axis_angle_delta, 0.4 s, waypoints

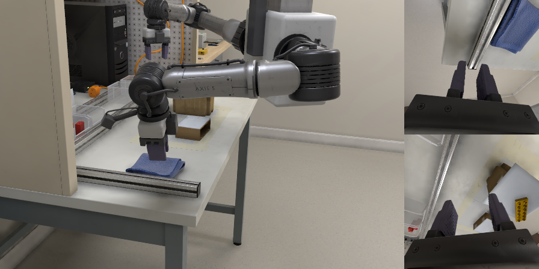R 362 -357 216, 0 0 -100, -99 -17 0, 54. L 489 404 136, -15 -26 -96, -33 -90 29, 22. Base. Camera 650 1328 521, -26 -90 -34, -96 26 3

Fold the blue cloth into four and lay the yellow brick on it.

right position: 0.0 0.0 0.0; rotation: -0.58 -0.55 0.59 0.7
left position: -0.3 1.9 0.2; rotation: 0.85 -0.27 0.45 2.9
base: 0.0 0.0 0.0
